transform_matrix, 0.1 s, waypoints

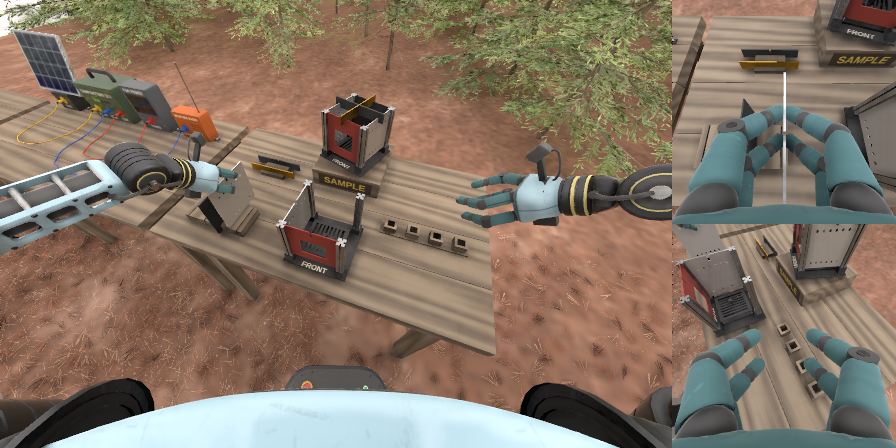R 445 -280 256, 54 54 -64, 71 -71 0, 46, tips 19 -31 131, 19 31 131, -19 31 131, -19 -30 131. L 574 287 189, 67 -23 -71, -33 -94 0, 0, tips 18 6 130, 19 -5 130, -19 -5 130, -19 6 130. Base. Camera 127 1 595, 60 0 -80, 1 -100 0
right matrix: 0.454 0.707 0.542 0.445 0.457 -0.707 0.540 -0.280 0.765 0.002 -0.644 0.256; gripper: 0.046; thumb: 0.019 -0.031 0.131; index: 0.019 0.031 0.131; middle: -0.019 0.031 0.131; ring: -0.019 -0.030 0.131
left matrix: 0.668 -0.332 0.667 0.574 -0.238 -0.943 -0.231 0.287 0.705 -0.004 -0.709 0.189; gripper: 0.000; thumb: 0.018 0.006 0.130; index: 0.019 -0.005 0.130; middle: -0.019 -0.005 0.130; ring: -0.019 0.006 0.130
base: 0.000 0.000 0.000

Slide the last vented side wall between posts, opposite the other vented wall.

right thumb: 0.019 -0.032 0.131
left matrix: 0.665 -0.340 0.665 0.568 -0.238 -0.941 -0.242 0.266 0.707 0.002 -0.707 0.234; thumb: 0.018 -0.018 0.114; index: 0.019 0.030 0.102; middle: -0.019 0.032 0.101; ring: -0.019 -0.028 0.103
